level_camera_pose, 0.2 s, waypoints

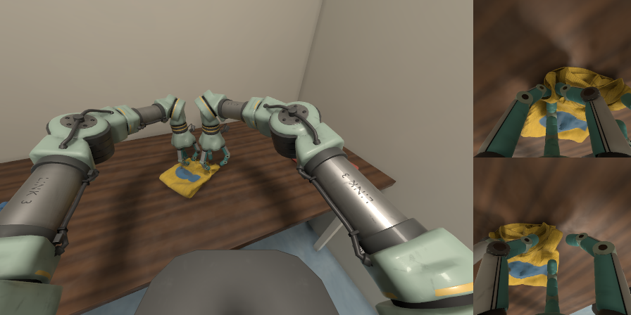R -94 432 478, -5 100 2, 46 4 -89, 51, tips 0 -33 147, 29 17 146, -29 17 146. L -209 466 526, 6 100 -6, 96 -4 28, 7, tips 0 13 145, 3 -4 147, -14 -9 142. Base. Head 0 40. Camera 1292, 0 65 76, 100 0 0
R476608370495600502546504411051t500500500i500500500m500500500 L448616381506600494596496528007t500500500i500500500m500500500 B500500500 E500500

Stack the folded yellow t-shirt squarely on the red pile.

R477609370500600500561500421051t500499500 L448617381506600494596496528030t500471480i465523461m527517479
